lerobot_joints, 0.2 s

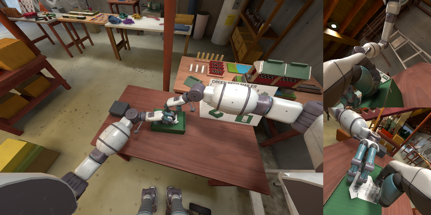R joints 69 50 -86 110 74 -42 -17, 550 -77 95, 0 0 -100, 29 96 0, 27, tips 22 35 152, 30 83 154, 6 81 154. L joints 17 26 -30 100 116 -59 -88, 462 -61 107, -1 -81 -59, 0 59 -81, 2, tips 18 -51 150, 31 -69 153, 5 -78 155. Torso joints 554. Base. Head 0 54. Camera 118 0 745, 59 0 -81, 0 -100 0
{"right_j1.pos": 69.1, "right_j2.pos": 50.3, "right_j3.pos": -85.6, "right_j4.pos": 110.0, "right_j5.pos": 74.5, "right_j6.pos": -42.4, "right_j7.pos": -16.6, "right_grip.pos": 23, "right_thumb_x.pos": 21.5, "right_thumb_y.pos": 34.5, "right_thumb_z.pos": 152.3, "right_index_x.pos": 29.8, "right_index_y.pos": 83.4, "right_index_z.pos": 154.1, "right_middle_x.pos": 5.9, "right_middle_y.pos": 81.5, "right_middle_z.pos": 154.0, "left_j1.pos": 17.3, "left_j2.pos": 26.0, "left_j3.pos": -30.4, "left_j4.pos": 100.0, "left_j5.pos": 115.7, "left_j6.pos": -58.8, "left_j7.pos": -87.6, "left_grip.pos": 1, "left_thumb_x.pos": 18.5, "left_thumb_y.pos": -51.1, "left_thumb_z.pos": 150.0, "left_index_x.pos": 31.1, "left_index_y.pos": -68.6, "left_index_z.pos": 153.4, "left_middle_x.pos": 5.1, "left_middle_y.pos": -77.7, "left_middle_z.pos": 154.6, "t1.pos": 554.5, "forward.pos": 0.0, "left.pos": 0.0, "turn_left.pos": 0.0, "pan.pos": 0.0, "tilt.pos": 54.0}

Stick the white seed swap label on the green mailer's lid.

{"right_j1.pos": 68.6, "right_j2.pos": 50.3, "right_j3.pos": -85.7, "right_j4.pos": 109.7, "right_j5.pos": 74.5, "right_j6.pos": -41.6, "right_j7.pos": -17.3, "right_grip.pos": 18, "right_thumb_x.pos": 21.7, "right_thumb_y.pos": 38.1, "right_thumb_z.pos": 152.2, "right_index_x.pos": 29.8, "right_index_y.pos": 80.6, "right_index_z.pos": 153.9, "right_middle_x.pos": 5.9, "right_middle_y.pos": 81.2, "right_middle_z.pos": 153.9, "left_j1.pos": 17.5, "left_j2.pos": 26.0, "left_j3.pos": -30.4, "left_j4.pos": 100.0, "left_j5.pos": 115.6, "left_j6.pos": -58.8, "left_j7.pos": -87.5, "left_grip.pos": 20, "left_thumb_x.pos": 20.6, "left_thumb_y.pos": -35.0, "left_thumb_z.pos": 152.7, "left_index_x.pos": 30.5, "left_index_y.pos": -80.0, "left_index_z.pos": 154.3, "left_middle_x.pos": 5.8, "left_middle_y.pos": -80.1, "left_middle_z.pos": 153.8, "t1.pos": 553.6, "forward.pos": 0.0, "left.pos": 0.0, "turn_left.pos": 0.0, "pan.pos": 0.0, "tilt.pos": 54.0}
